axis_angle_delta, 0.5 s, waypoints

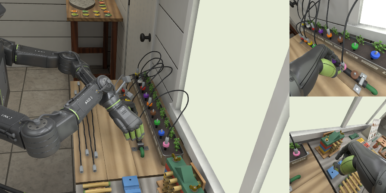R 569 -291 199, 26 4 -96, 54 -83 11, 0, tips 16 36 122, 16 59 123, 6 44 73, -10 40 65, -21 39 59. L 623 -53 80, 38 -25 -89, -56 -83 0, 4, tips 20 -35 124, 16 -62 126, 7 -45 63, -10 -43 56, -22 -42 51. Base. Camera 327 -1168 936, 24 82 -53, 97 -23 9

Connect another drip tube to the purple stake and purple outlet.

right position: -6.5 3.7 -4.7; rotation: -0.69 0.47 0.55 33.9; gripper: 1.0; thumb: -0.1 -0.8 0.3; index: -0.1 0.5 0.3; middle: 0.0 0.0 0.2; ring: 0.0 0.0 0.1; little: 0.0 0.0 0.1
left position: -8.3 14.2 6.1; rotation: 0.77 0.40 -0.49 25.9; gripper: 1.6; thumb: -0.4 0.9 0.0; index: -0.1 -0.6 0.0; middle: 0.0 0.2 1.0; ring: 0.0 0.2 0.8; little: 0.0 0.2 0.8
base: 0.0 0.0 0.0
